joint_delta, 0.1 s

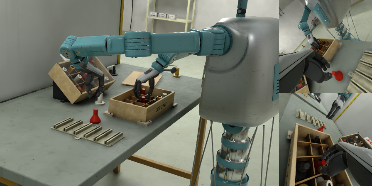R joints 77 -3 -93 90 45 -59 46, 400 176 66, -1 1 -100, 57 82 0, 21, tips 15 29 125, 24 65 126, 7 65 125. L joints 97 68 -103 62 132 -90 -110, 439 470 133, 0 0 -100, 17 99 0, 15, tips 15 -31 125, 23 -62 125, 7 -62 125. Torso joints 310. Base. Camera -604 1565 628, 57 -76 -30, -78 -61 8

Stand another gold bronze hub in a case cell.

R516518517528513478506505t500496500i499504500m500505500 L500500500501500500501501t500500500i500500499m500500500 B500500500
